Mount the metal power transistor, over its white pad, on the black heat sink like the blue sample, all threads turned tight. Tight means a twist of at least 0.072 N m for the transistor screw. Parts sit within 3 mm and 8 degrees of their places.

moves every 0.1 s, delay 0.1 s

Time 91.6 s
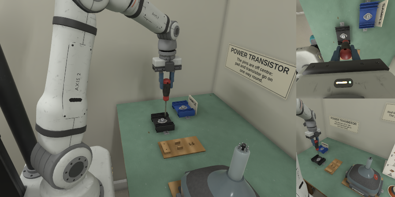C528 R517584432500600500595500532031e465493361

R499499499500442500500
R499500499500446500500
R500502500500466500500
R500504500500488500500
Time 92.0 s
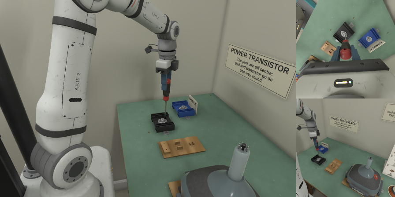C528 R517584432500600500539500592031e465492361

R500504501
hold
hold
R500502501501522500500
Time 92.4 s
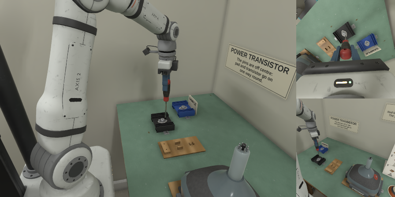C528 R517584432500600500528500596031e465493361

R500502501501544500500
R500502501501553500500
R500502501501554500500
R501502501501554500500
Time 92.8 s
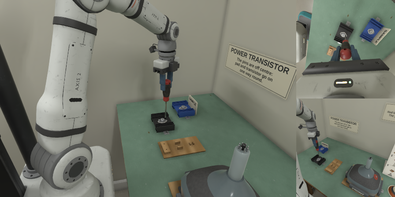C528 R517585432501600500578500563031e465493361

R501502501501554500500
R501502501501555500500
R500500500500496500500
hold
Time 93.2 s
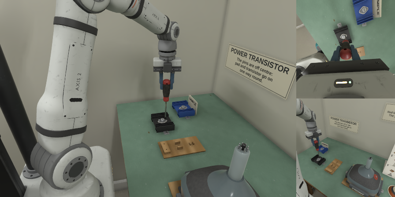C528 R517585432500600500600500498031e465493362

hold
hold
hold
R500501500500506500500
R500502500500513500500
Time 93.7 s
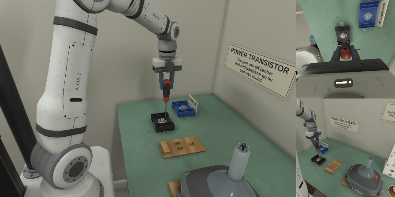C528 R517585432500600500598500522031e465493362

R500502500500516500500
R500502500500516500500
R500502500500516500500
R500502500500515500500
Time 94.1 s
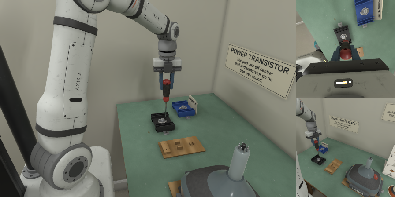C528 R517585432500600500600500501031e465493362

R500502500500510500500
hold
hold
R500498500500497501500
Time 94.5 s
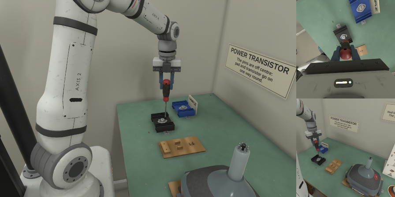C528 R517585432501600500599499487031e465493362

R500494499500491501500
R499491499500474500500
R499491499500457500500
R497494499500449501500
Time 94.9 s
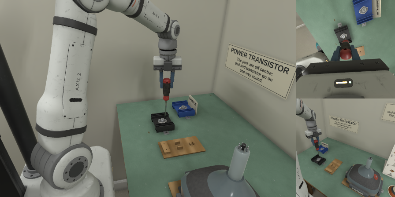C528 R517583432500600500600500506031e465492361

R495498499500447501500
R491500498500447500500
R489500497500447500500
R488499497500447501500
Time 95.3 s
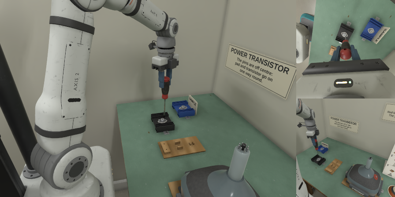C528 R515581431500600500567500575031e463492360

R489499497500447501500
R491500498500447500500
R494500498500447500500
R497501498500447501500
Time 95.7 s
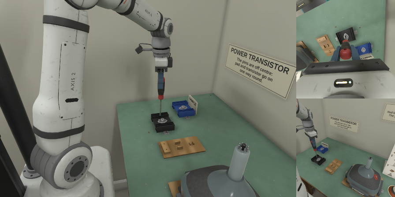C528 R510581430500600500493500600031e461491357

R499502499500450501500
R500503500500469500500
R500504500500489500500
R500504500500498500500
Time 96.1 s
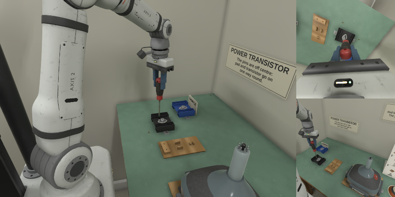C528 R509582429500600500433500574031e461491357

R500504500500503500500
R500503500500523500500
R500502501500544500500
R500503501500554500500
